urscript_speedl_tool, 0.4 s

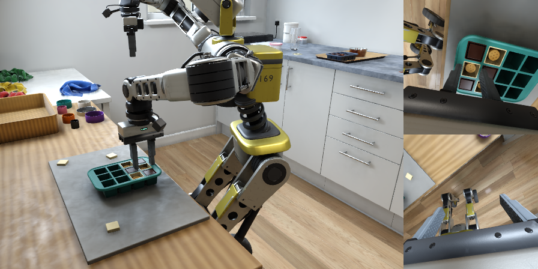R -255 183 1264, 0 100 0, -16 0 99, 110. L -163 423 831, 1 100 0, -86 0 -52, 36. Base. Camera 480, 0 38 93, 100 1 0

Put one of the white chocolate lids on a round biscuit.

speedl(in_tool([0.000, 0.000, 0.000, 0.00, 0.00, 0.00]), a=5) # right
rq_move(0) # right
speedl(in_tool([-0.018, 0.005, -0.024, 0.00, 0.00, -0.06]), a=5) # left
rq_move(171) # left
set_base([0.000, 0.000, 0.000])
